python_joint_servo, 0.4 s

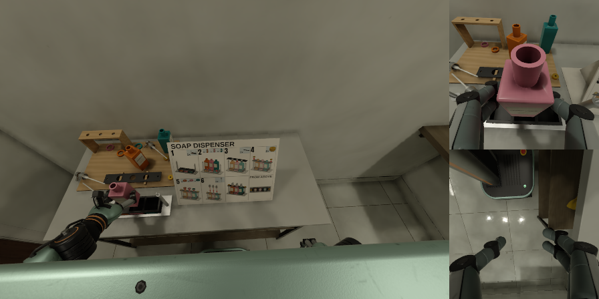R joints -58 31 134 17 -72 22, 127 -303 853, 0 0 -100, 100 0 0, 59, tips 0 -39 145, 12 38 146, -12 38 146. L joints -53 57 130 -22 -35 165, 364 360 954, 78 1 -63, 0 -100 -1, 46, tips 0 32 145, 12 -31 146, -12 -31 146. Torso joints 831. Base. Camera 119 -3 1581, 56 -3 -83, -5 -100 0
right.servo_j([-1.013, 0.546, 2.333, 0.289, -1.264, 0.387])
right.gripper.move(0.059)
right.move_thumb(0.000, -0.039, 0.145)
right.move_index(0.012, 0.038, 0.146)
right.move_middle(-0.012, 0.038, 0.146)
left.servo_j([-0.930, 1.002, 2.268, -0.386, -0.606, 2.874])
left.gripper.move(0.046)
left.move_thumb(0.000, 0.032, 0.145)
left.move_index(0.012, -0.031, 0.146)
left.move_middle(-0.012, -0.031, 0.146)
torso.move(0.831)
base.move(0.000, 0.000, 0.000)

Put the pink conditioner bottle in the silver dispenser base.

right.servo_j([-1.014, 0.548, 2.333, 0.289, -1.262, 0.388])
right.gripper.move(0.060)
right.move_index(0.012, 0.039, 0.147)
right.move_middle(-0.012, 0.039, 0.147)
left.servo_j([-0.903, 0.854, 2.226, -0.345, -0.544, 2.717])
left.gripper.move(0.031)
left.move_thumb(0.000, 0.007, 0.138)
left.move_index(0.012, -0.010, 0.141)
left.move_middle(-0.012, -0.011, 0.141)
